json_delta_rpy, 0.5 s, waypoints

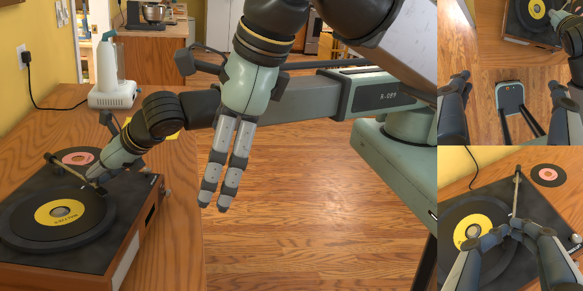R 787 -28 137, 57 -42 -71, -60 -80 0, 0, tips 0 -9 144, 12 8 146, -12 8 146. L 573 236 314, 22 -26 -94, -10 -97 24, 126, tips 0 75 145, 12 -74 147, -12 -74 147. Camera 619 679 532, -9 -90 -42, -100 8 5

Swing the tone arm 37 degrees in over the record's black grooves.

{"right": {"position": {"x": 9.4, "y": 9.4, "z": 0.1}, "rotation": {"roll": 0.0, "pitch": 0.0, "yaw": -3.2}, "thumb": {"thumb_x": 0.0, "thumb_y": 1.0, "thumb_z": 0.0}, "index": {"index_x": 0.0, "index_y": -2.0, "index_z": -1.1}, "middle": {"middle_x": 0.0, "middle_y": -1.7, "middle_z": -0.4}}, "left": {"position": {"x": 0.0, "y": -0.2, "z": 0.0}}}
